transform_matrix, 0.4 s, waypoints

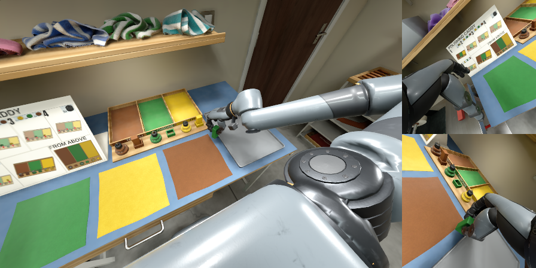R 446 -263 922, -1 0 -100, 89 45 0, 17, tips 17 28 123, 25 61 125, 6 61 125, -13 42 56. L 320 566 1106, 1 0 -100, -100 1 -1, 96, tips 17 13 122, 29 -106 123, 6 -107 125, -18 -107 121. Base. Head -26 52. Camera 118 -33 1392, 56 -27 -78, -44 -90 0
right matrix: -0.452 0.892 -0.006 0.446 0.892 0.452 0.002 -0.263 0.004 -0.004 -1.000 0.922; gripper: 0.017; thumb: 0.017 0.028 0.123; index: 0.025 0.061 0.125; middle: 0.006 0.061 0.125; ring: -0.013 0.042 0.056
left matrix: -0.009 -1.000 0.006 0.320 -1.000 0.009 -0.003 0.566 0.003 -0.006 -1.000 1.106; gripper: 0.096; thumb: 0.017 0.013 0.122; index: 0.029 -0.106 0.123; middle: 0.006 -0.107 0.125; ring: -0.018 -0.107 0.121
base: 0.000 0.000 0.000
head: -0.452 0.902

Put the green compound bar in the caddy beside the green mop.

right matrix: -0.084 0.997 0.001 0.535 0.996 0.083 0.005 -0.125 0.005 0.001 -1.000 0.927; gripper: 0.002; thumb: 0.019 0.043 0.119; index: 0.024 0.052 0.122; middle: 0.006 0.052 0.122
left matrix: -0.009 -1.000 0.006 0.321 -1.000 0.009 -0.003 0.566 0.003 -0.006 -1.000 1.106
head: -0.449 0.901
